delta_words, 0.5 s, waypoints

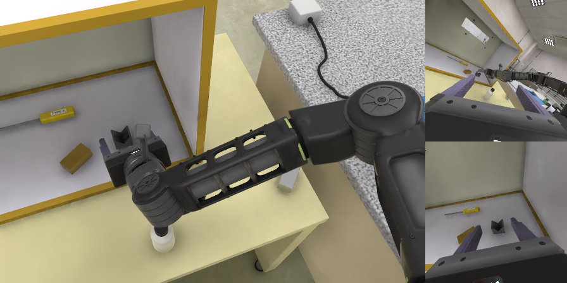R -145 675 405, -38 55 74, 89 0 45, 77. L -209 506 -65, 24 7 97, 89 -42 -18, 110. Camera 771, 6 86 51, 100 -7 0

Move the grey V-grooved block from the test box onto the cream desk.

R left 14 down 40 away 32 tipnear 2 cw 3 tipright 1 L right 0 tipaway 0
